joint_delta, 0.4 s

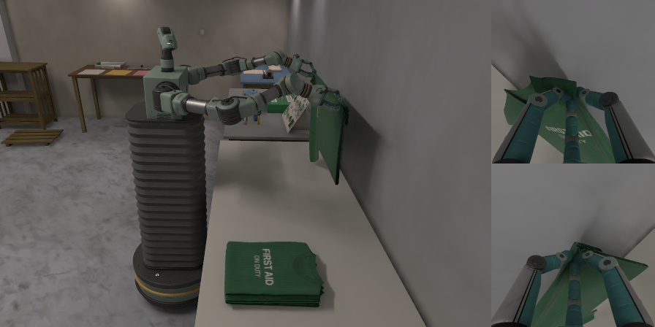R joints 91 38 -70 68 62 -57 -128, 817 -318 547, 93 1 -35, -35 0 -93, 2, tips 0 -10 146, 5 6 144, -6 7 144. L joints 93 39 -73 68 62 -56 -126, 816 321 546, 93 0 -36, 36 0 93, 2, tips 0 10 146, 6 -7 145, -5 -7 145. Torso joints 501. Base. Camera 393 -1780 983, 2 90 -44, 100 -1 2

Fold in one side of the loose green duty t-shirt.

R479554495618511434576498t500515491i496494497m504493497 L480556496620504438577498t500484491i495507497m505507496 B500500500
